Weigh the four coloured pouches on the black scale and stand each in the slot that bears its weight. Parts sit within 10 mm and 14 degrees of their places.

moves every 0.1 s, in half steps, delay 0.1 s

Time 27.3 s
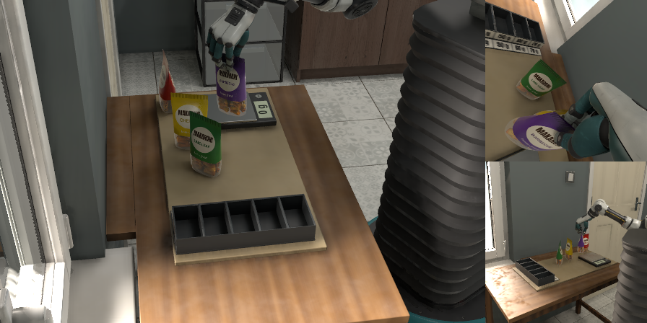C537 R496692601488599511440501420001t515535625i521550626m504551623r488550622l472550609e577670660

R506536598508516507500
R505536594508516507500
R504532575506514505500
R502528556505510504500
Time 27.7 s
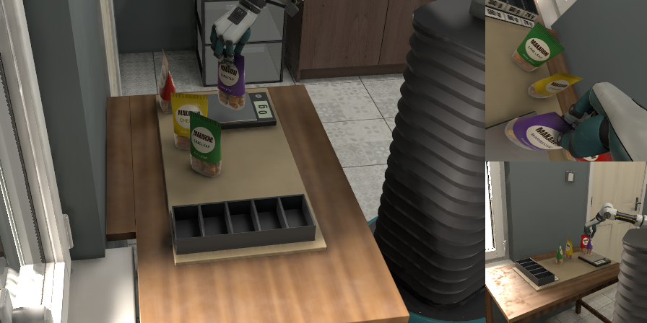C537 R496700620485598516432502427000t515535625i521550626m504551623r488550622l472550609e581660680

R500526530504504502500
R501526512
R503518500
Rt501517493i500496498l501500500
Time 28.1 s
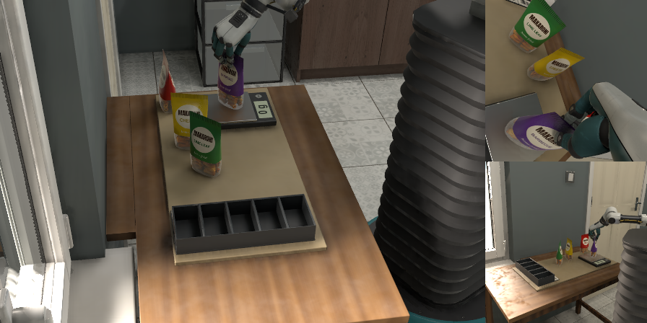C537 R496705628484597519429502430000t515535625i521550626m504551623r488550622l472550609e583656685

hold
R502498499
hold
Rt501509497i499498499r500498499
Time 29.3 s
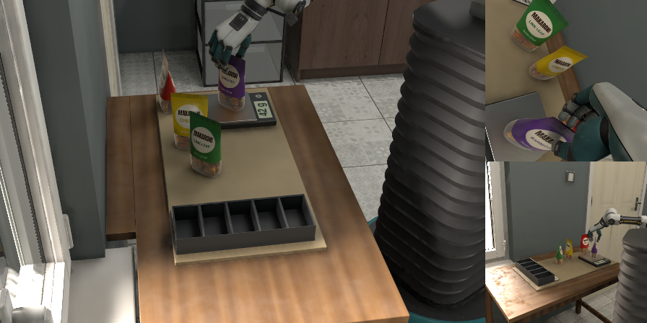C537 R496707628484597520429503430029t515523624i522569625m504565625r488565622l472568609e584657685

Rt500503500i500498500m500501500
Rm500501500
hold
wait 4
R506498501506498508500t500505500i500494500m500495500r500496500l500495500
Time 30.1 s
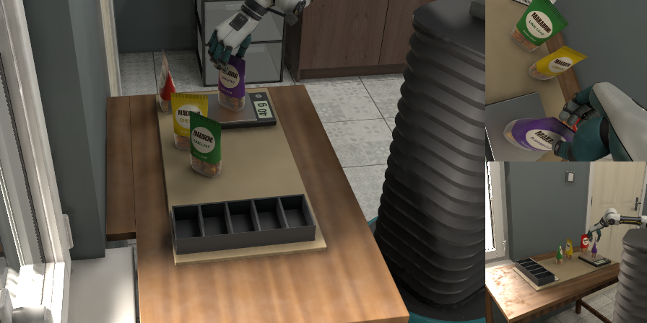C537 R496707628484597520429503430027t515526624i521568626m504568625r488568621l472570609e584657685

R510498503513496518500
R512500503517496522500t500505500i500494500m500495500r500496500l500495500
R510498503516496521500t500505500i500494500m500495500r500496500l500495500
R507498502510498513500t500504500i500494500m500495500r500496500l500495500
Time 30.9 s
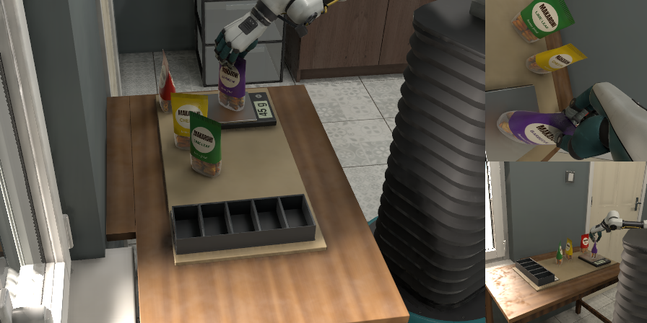C537 R498707629469590529431500428005t515536625i521555626m504557625r488559621l472559609e591662683

Rt500502499i499496498m500500499r500492500l500493500
Rt501508497i499495498m500499499r500491500l500494500
Rt502515495i499494498m500499499
Rt503519493i500495498m500497499r500499499
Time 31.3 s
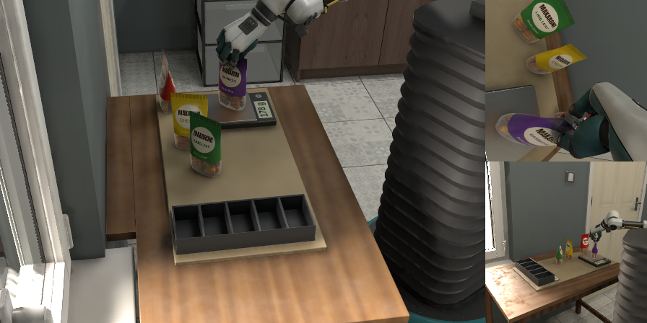C537 R498707629469590529431500428003t514534625i521551626m504554625r487552622l472552609e591663683

Ri500494498r500498499
hold
R500490497500504500500t502516494r501499500
R501474494500508500500t501516495i499493497r501498499
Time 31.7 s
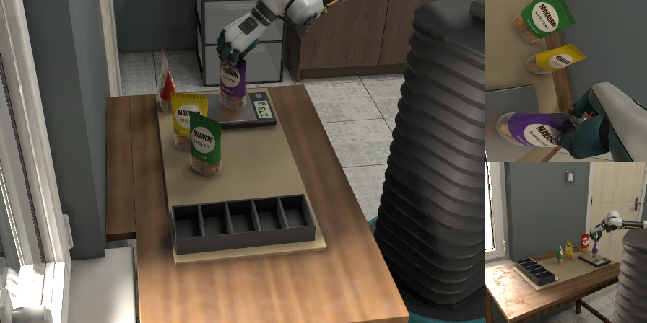C537 R498707629469590529431500428000t515536624i521551626m504552624r487551622l472550609e591663683

R502462483500516500500
R504456472500526500500
R508460457500534500500
R510466447500538500500
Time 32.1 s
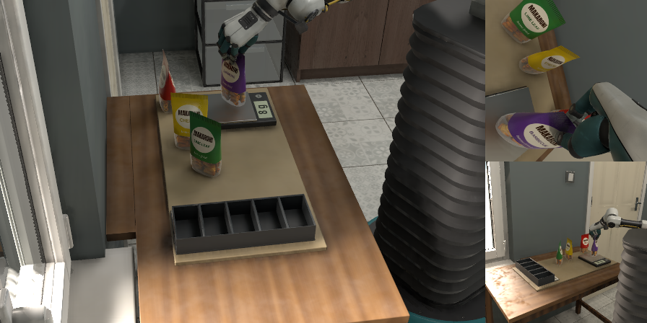C537 R498701627473591532424500435000t515536625i521551626m504552624r488550622l472550609e590666678

R513474440500540500500
R511480439500540500500
R513486438502538499500
R513490435503536500500
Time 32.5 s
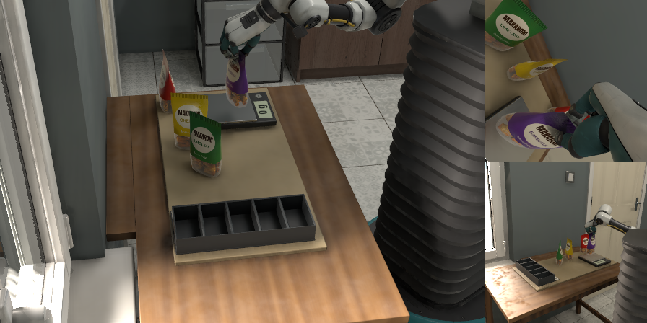C537 R500696616482591537409499458000t515536625i521551626m504552624r487550622l472550609e592680650

R514492439503530500500
R514492449501524502500
R510494467500514500500
R506496485500506500500
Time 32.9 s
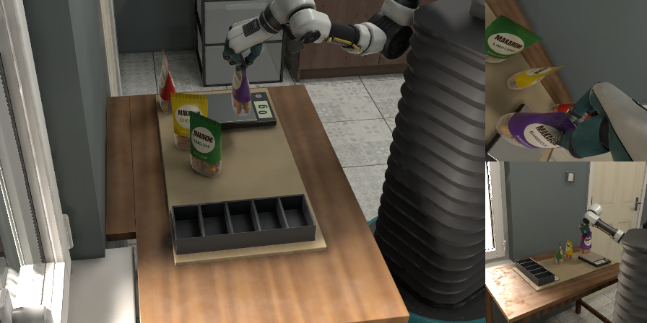C537 R503695605490591541403500478000t515536625i521551626m504552624r487550622l472550609e594683625

hold
hold
hold
hold
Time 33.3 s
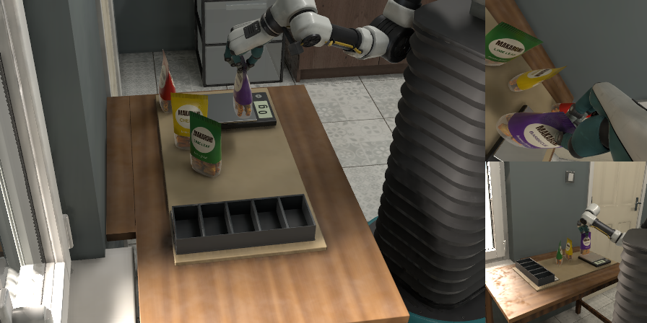C537 R504695603491591541402500480000t515536625i521551626m504552624r487550622l472550609e595683622

B502505500
B507513500
R504496495 B512523500
B516533500
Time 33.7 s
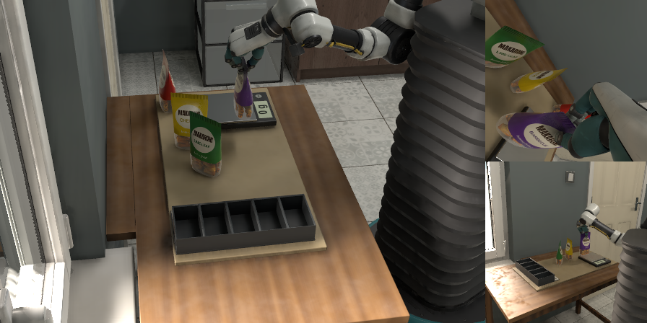C537 R504695600491591541402500480000t515536625i521551626m504552624r487550622l472550609e595683619

B520541499
B525548499
B527554499
B529558499
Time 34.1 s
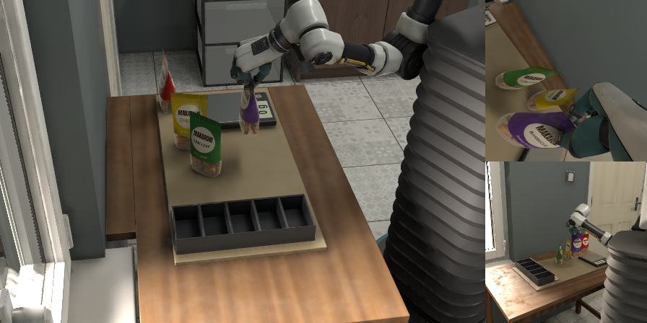C537 R508694580491591541402499480000t515536625i521551626m504552624r487550622l472550609e599683601

B531561499
B532562499
Ri500494497 B531563499
B530560498
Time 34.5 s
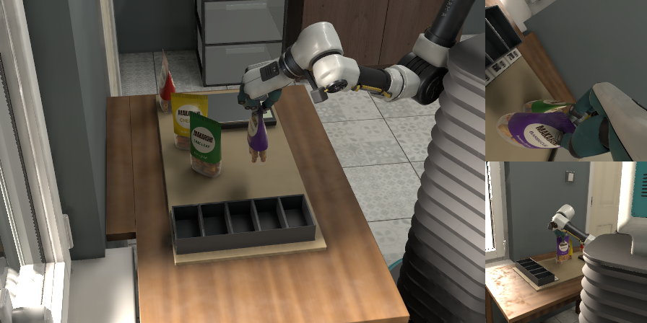C537 R512695556492591541402500481000t515536625i521551626m504552624r487550622l472550609e603683574

B529556499
B526551499
B522545499
B518536499
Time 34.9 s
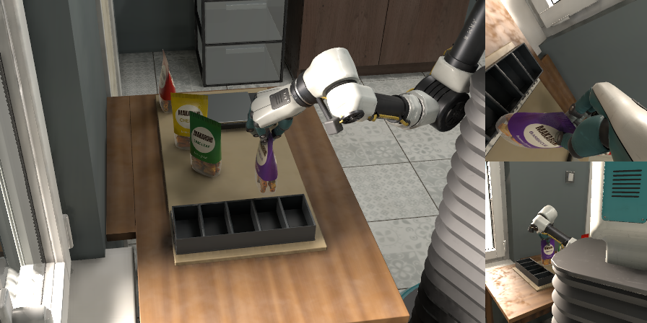C537 R517695527492591542402500481000t515536625i521551626m504552624r487551622l472550609e607683548

B514528500
B510519500
Rt500516494i499495498 B505509500
hold
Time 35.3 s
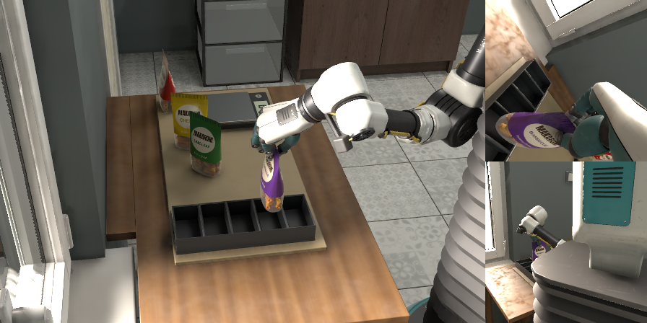C537 R519695515492591542402500481000t515536625i521551626m504552624r487551622l472550609e610683534

hold
hold
hold
hold
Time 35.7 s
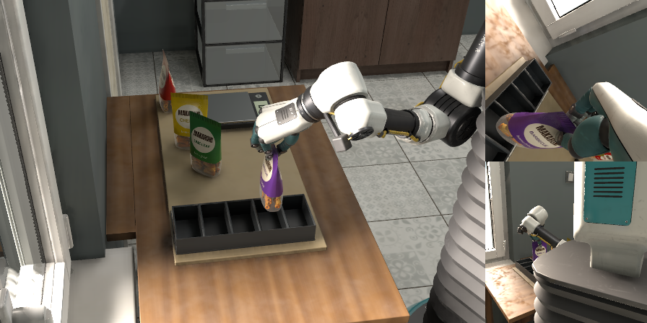C537 R518695516492591541402500481000t515536625i521551626m504552624r487550622l472550609e610683534

hold
hold
hold
R503512498
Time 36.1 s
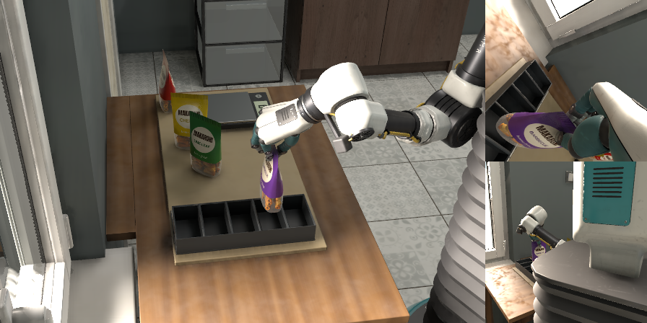C537 R518695516492591541402500481000t515536625i521551626m504552624r487550622l472550609e610683533

R502528493498500501500
R502538493
R502538496
R503540498
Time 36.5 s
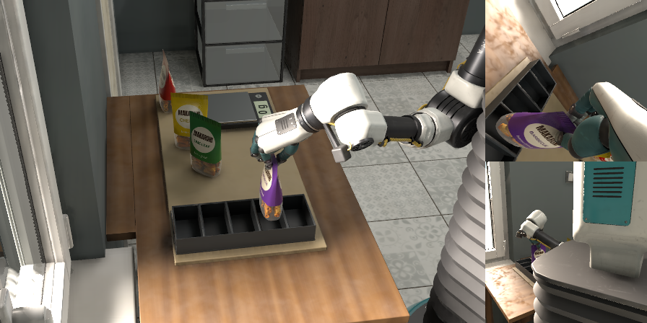C537 R518700515492591541402499481000t515537625i521551626m504552624r487550622l472550609e612684534

R504546499
R502544499
R503538500
R502522499
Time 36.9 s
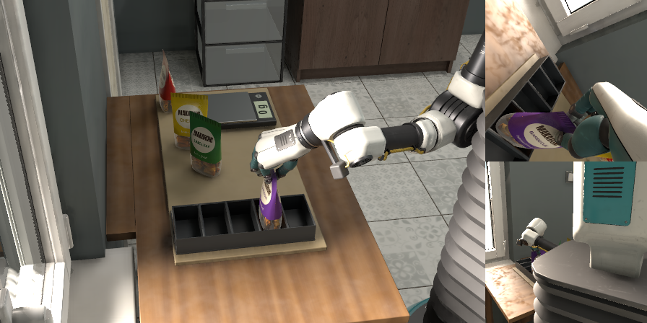C537 R518710515492591541402499481000t515537625i521551626m504552624r487550622l472550609e614685535

hold
hold
hold
Rt501512496i500496499l500499500
Rt500504499i500499500r500499500l500499500
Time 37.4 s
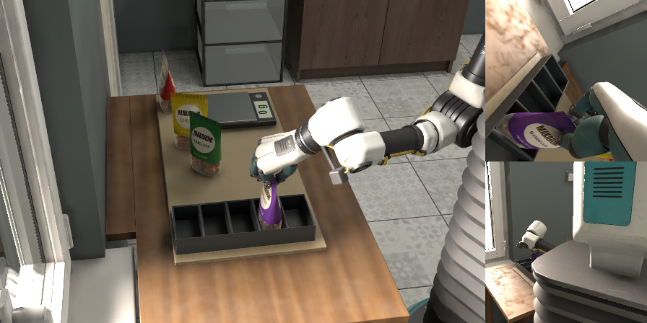C537 R518712515491591541402499481000t515536625i521552626m504552624r487550622l472550609e615685535

Rt500499500i500501500m500501500r500501500l500501500
R503498500501502502500t500496500i499502500m500504500r500504500l500503500
R503496500t500495499i500508501m500506500r500505500l500505500
R502492499500500500500t500486499i500520500m500514501r500520501l499519500
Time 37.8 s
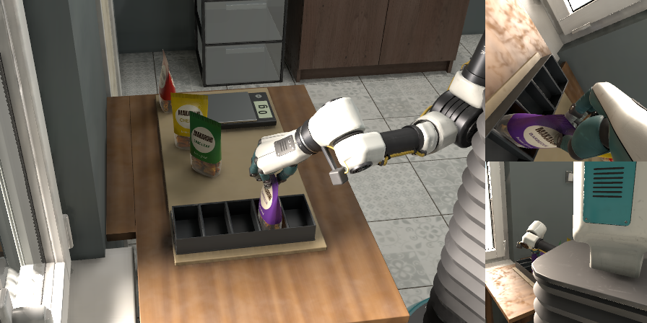C537 R518712515491591541402499481004t515534625i520552626m504553624r487552622l472551609e615685535

R502472499i500522498m500514501r500516500l500516500
R502452499500496500500t500494500i500514499l500511500
R496432495498486501500t500501500i501503499l501507500
R487426492497476500500
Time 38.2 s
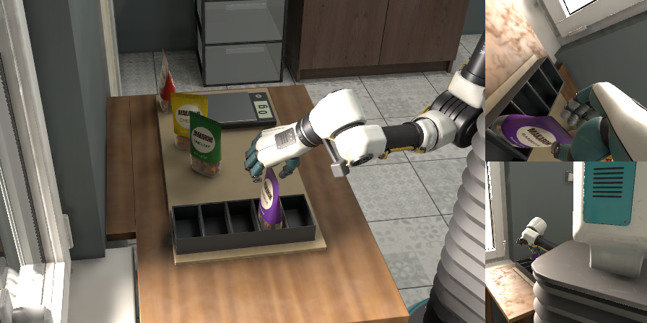C537 R518706515491591541402499480033t515522624i520572626m504568625r487569622l472568610e614685535

R470434483496460498500
R456450475495448496500
R451470472492442496500
R452482473492442496500
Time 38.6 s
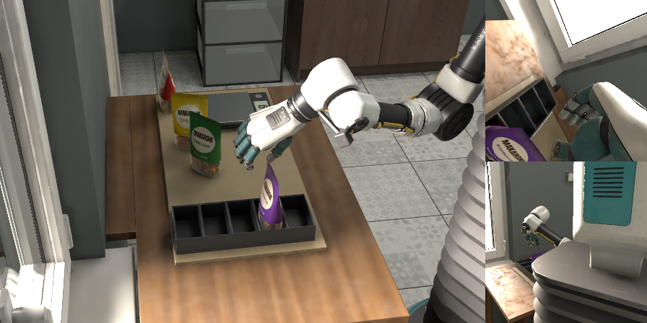C537 R511695511481592534412499453030t515524624i521570625m504569625r487570622l473572610e607683538

R455494476494444495500
R457498480494446495500
R460504483494446495500
R459504486494446495500
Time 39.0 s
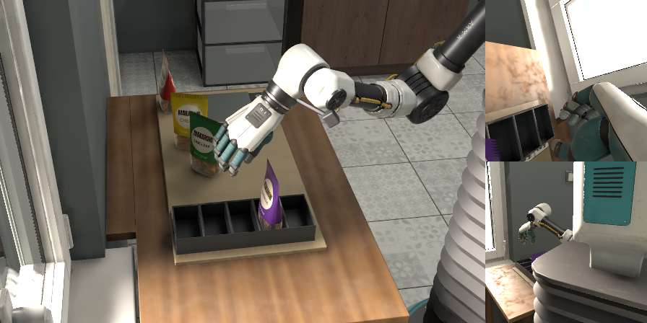C537 R502695506474594522435500424030t515524624i521570625m504569625r487570622l473572610e595678547

R459506488495448494500
R458504491497448492500
R460506493497450492500
R464504495496456495500
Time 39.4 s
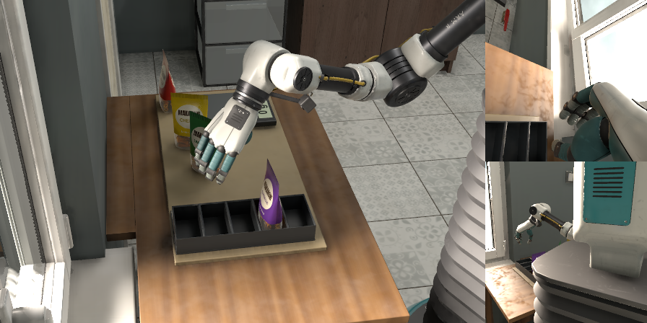C537 R494696503473596510466501406030t515524624i521570625m504569625r487570622l473572610e584671551

R472502496498466497500
R480500497499476498500
R489498498499486498500
hold
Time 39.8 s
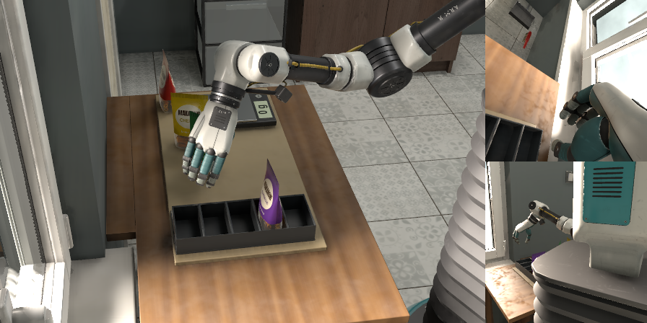C537 R488697502474596504486500401030t515524624i521570625m504569625r487570622l473572610e576664549

hold
hold
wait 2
B499498500
B497493500
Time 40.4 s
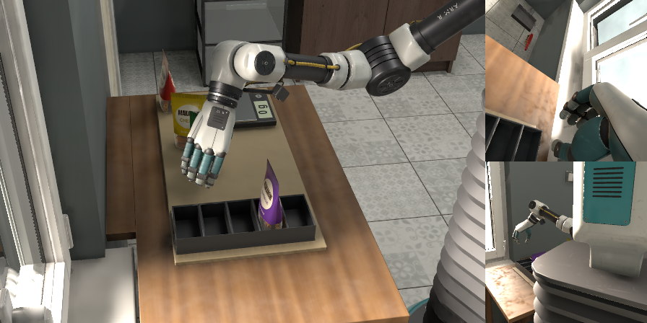C537 R487698502474597503488500401030t515524624i521570625m504569625r487570622l473572610e575663549

B494488500
B491483499
B489478499
B487474499
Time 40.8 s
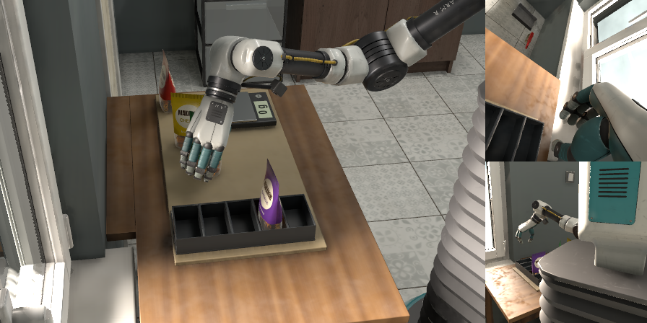C537 R486698509474597503488500401030t515524624i521570625m504569625r487570622l473572610e574663554

B485470500
B483467499
B481464499
B480461499
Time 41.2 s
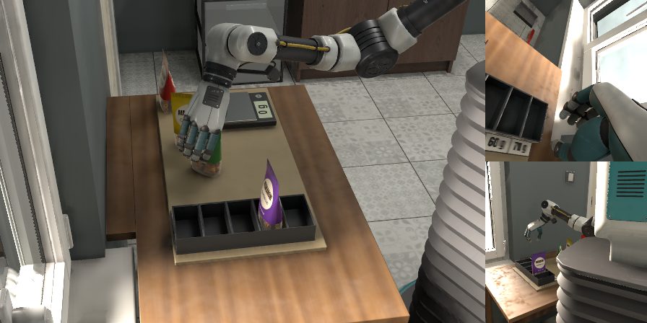C537 R484698523474597503488500401030t515524624i521570625m504569625r487570622l473572610e572663567

B479458499
R503496500 B478457499
B478456499
B478456499
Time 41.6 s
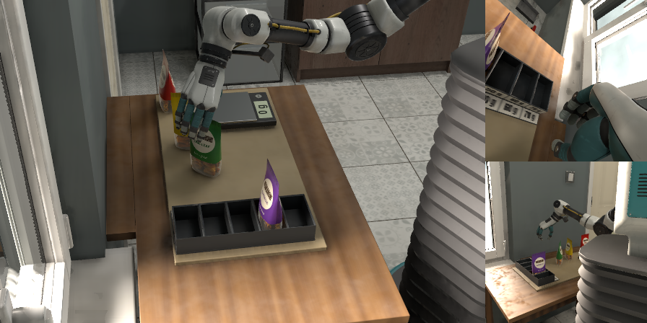C537 R481698543474597503488500401030t515524624i521570625m504569625r487570622l473572610e569663587

B478456499
B478457499
B479458499
B480460499
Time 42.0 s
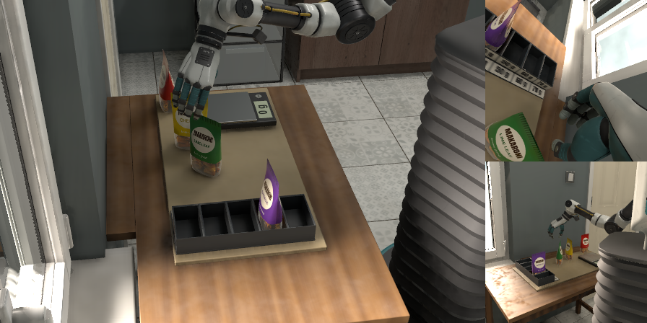C537 R479698561474597503487500401030t515524624i521570625m504569625r487570622l473572610e566663607

B482464499
B483467499
B485470499
B487474499
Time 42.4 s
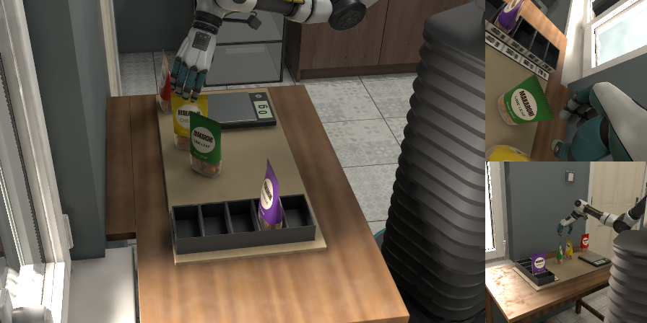C537 R476698581474597503487500401030t515524624i521570625m504569625r487570622l473572610e564663624

B489478499
B491482500
B494487500
B496493500
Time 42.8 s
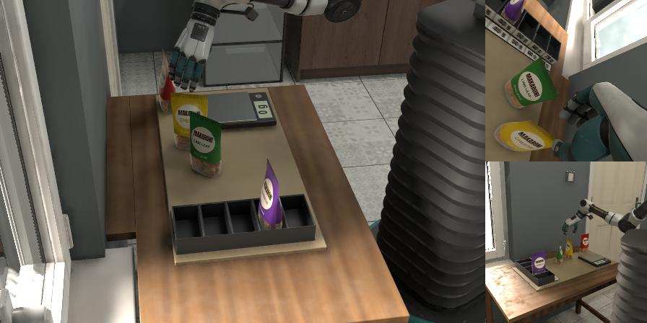C537 R474698591474597503487500401030t515524624i521570625m504569625r487570622l473572610e562663635

hold
hold
hold
hold
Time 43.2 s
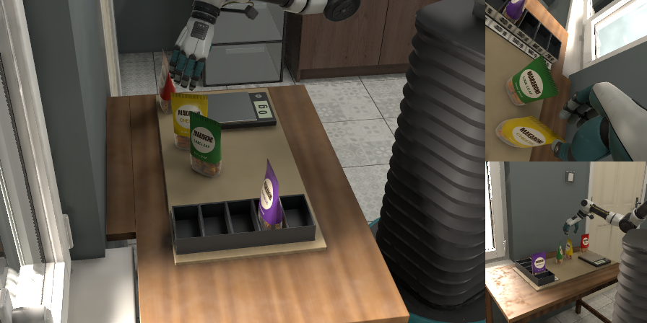C537 R474697592474597503487500401030t515524624i521570625m504569625r487570622l473572610e562663637

hold
hold
hold
hold
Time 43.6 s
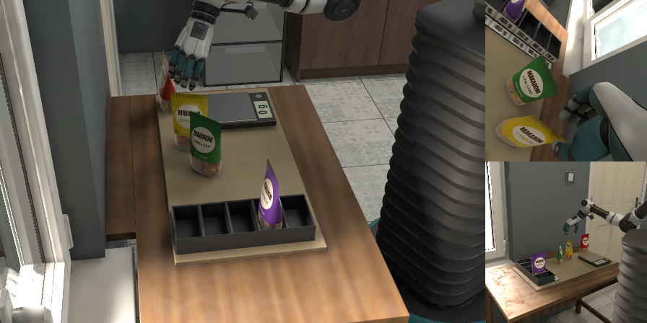C537 R474698592474597503487500401030t515524624i521570625m504569625r487570622l473572610e562663637

R498512494t500505500i500495500m500496500r500495500l500495500
R496532491500498500500
R496552491t500505500i500495500m500496500r500495500l500495500
R499558496t500504500i500494500m500496500r500495500l500494500
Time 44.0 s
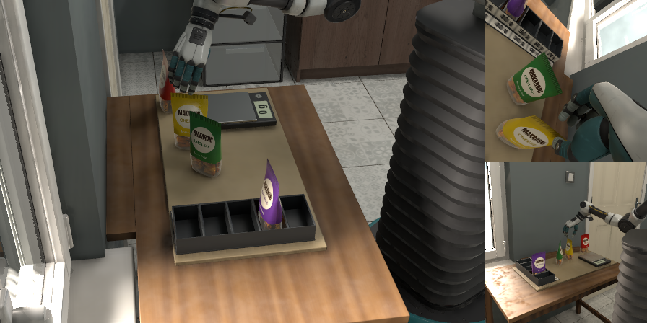C537 R473702591475597503488500401022t515528624i521565626m504566625r487565622l472568610e562663635

R502556499501500502500t500503500i500495500m500496500r500495500l500494500
R503544500t500503500i500494500m500496500r500495500l500494500
R503524500t500503500i500494500m500495500r500495500l500494500
Rt500504500i500494500m500495500r500495500l500494500
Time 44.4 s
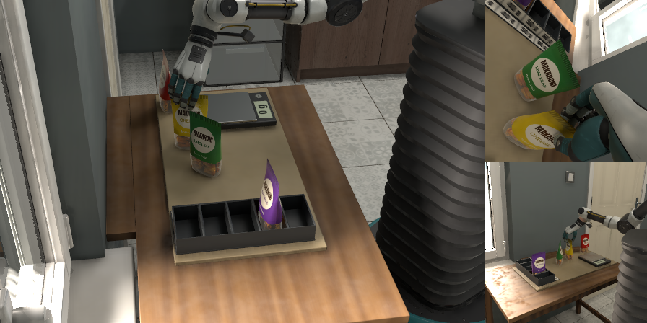C537 R473712591474597503488500401014t515532624i521560626m504561625r487560622l472562610e562664633

Rt500504500i500494499m500495500r500494500l500494499
Rt500504500i500494499m500495500r500494500l500495499
Rt500504500i500496500m500495500
Rt500499500i499500500m500495500
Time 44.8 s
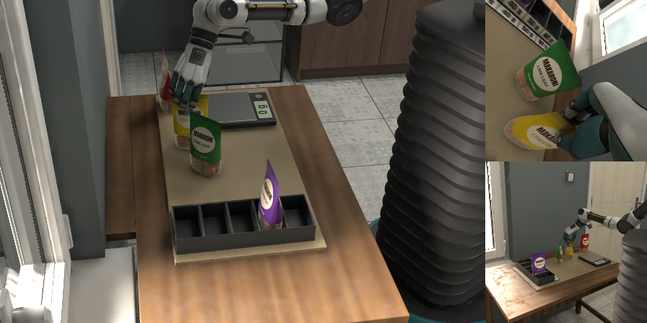C537 R473713591474597503488500401003t515535625i522553626m504555625r487553622l472554609e563664632

Rt500505498i499497498m500500499r500497500l500497500
Rt501511496i499495497m500500499r500498499
Rt502516494i500493497m500499498r501497499
Rt501514495r501497499
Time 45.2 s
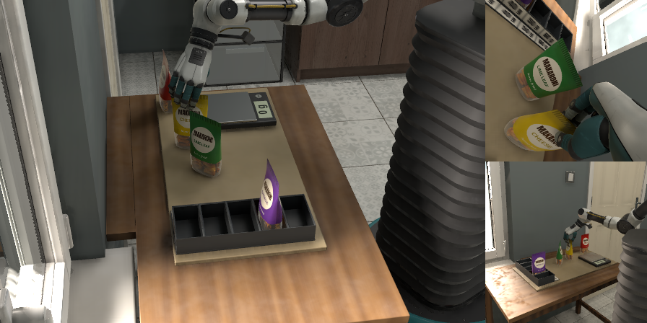C537 R473713591474597503488500401001t515537624i521553625m504553624r487551622l472551609e563664632

Rt501513496i499492497
Rt501512496
Ri499491497
hold
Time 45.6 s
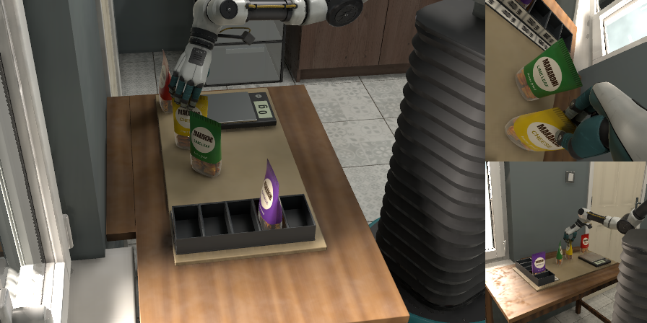C537 R473713591474597503488500401000t515538624i521553625m504552624r488550622l472550609e563664632

hold
R504476502500504500500
R506454505500512500500
R512434516500522500500
R522428529500530500500
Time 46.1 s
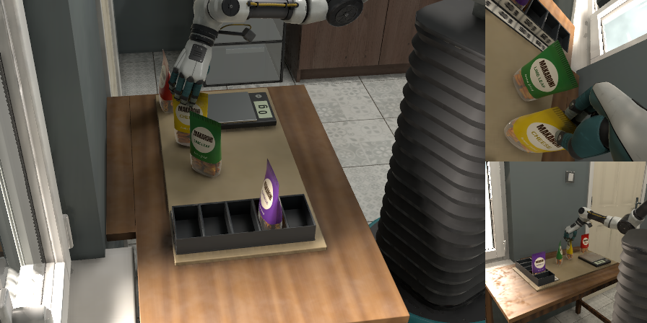C537 R473710591474597504485500401000t516538624i521553626m504552624r488550622l472550609e563664634

R533432548500536500500
R540446560500538500500
R546466571502538499500
R548482574502538499500
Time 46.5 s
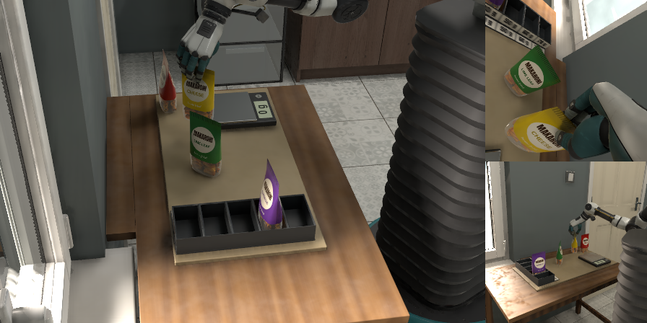C537 R479698600476597510463500407000t516538624i521553626m504552624r488550622l472550609e569667647

R551496577502540499500
R552504576500538500500
R552512576500534500500
R550514570500530500500
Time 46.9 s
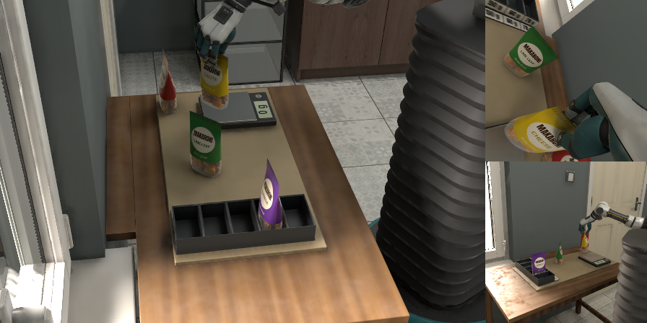C537 R487696613479597516442501418000t516538624i521553626m504552624r488550622l472550609e578665667

R542514556502524499500
R532510539502516499500
R517506520t500512496i499490496m500499500
hold
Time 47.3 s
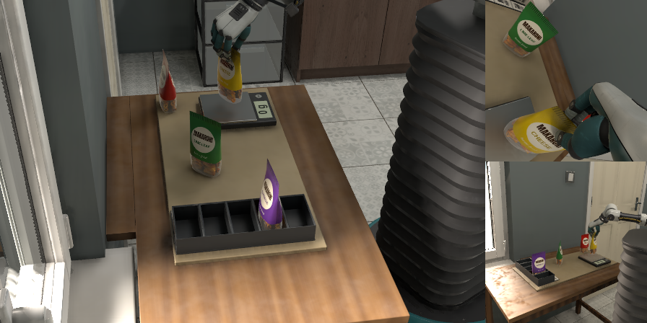C537 R496699627483596520427501431000t516538624i521553626m504552624r488550622l472550609e584656684

hold
R500496497
hold
R502504499498500501500
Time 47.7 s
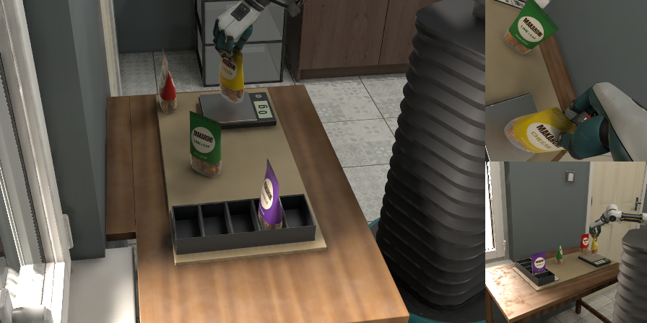C537 R497700628483596520427501432000t515537624i521553626m504552624r488550622l472550609e585655685

R499518498496500501500
R499528498496500501500
R499530498496500501500
R502522499
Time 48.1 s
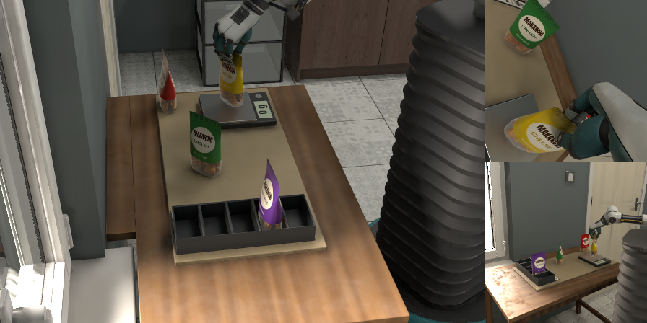C537 R497703628483597518427500432000t515537624i521553626m504552624r488550622l472550609e586657684

R502512499
hold
hold
hold
